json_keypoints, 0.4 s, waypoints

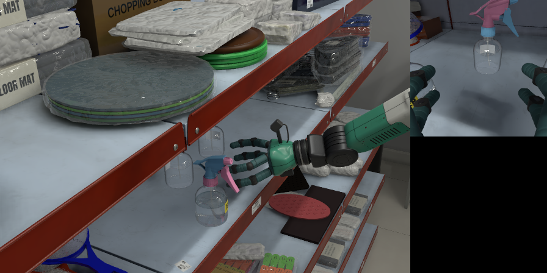R 489 -316 78, 87 -42 -25, -43 -90 0, 108, tips 18 -62 147, 18 62 146, -18 62 146, -18 -62 146. Camera 806 671 666, -22 -87 -44, -96 26 -3
{"arm": {"points": [384.2, -265.7, 107.9, 516.7, -258.5, 78.5, 461.4, -373.6, 78.2], "thumb": [18.5, -61.7, 146.7], "index": [18.4, 62.0, 146.4], "middle": [-18.4, 62.3, 146.5], "ring": [-18.4, -62.2, 146.2]}}

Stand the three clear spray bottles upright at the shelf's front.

{"arm": {"points": [394.0, -295.4, 123.8, 526.2, -287.0, 92.8, 471.6, -402.7, 92.7], "thumb": [18.4, -62.1, 146.8], "index": [18.4, 62.7, 146.4], "middle": [-18.4, 62.4, 146.5], "ring": [-18.4, -62.7, 146.6]}}
